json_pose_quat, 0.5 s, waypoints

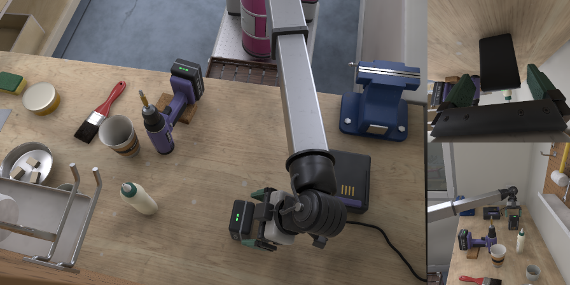R 1050 156 983, 0 -59 -81, 100 0 0, 94. Camera 1217 180 1734, -40 -19 -90, -23 97 -10
{"arm": {"position": [1.050, 0.156, 0.983], "rotation": [0.220, 0.673, 0.672, -0.218], "gripper": 0.094}}

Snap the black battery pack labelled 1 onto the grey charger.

{"arm": {"position": [1.050, 0.132, 0.946], "rotation": [0.219, 0.673, 0.672, -0.217]}}
